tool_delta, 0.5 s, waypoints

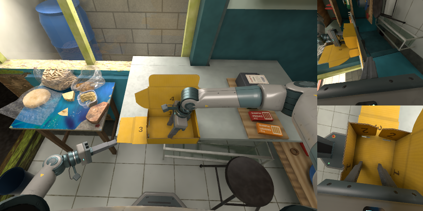R 59 687 360, -24 97 0, -1 0 100, 60. L -229 725 305, 82 27 51, -23 96 -14, 0. Base. Head 2 53. Camera 704, 0 80 60, 100 0 0

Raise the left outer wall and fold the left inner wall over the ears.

R496499516500501500501 L514495523499500500500 B500500500 E501499
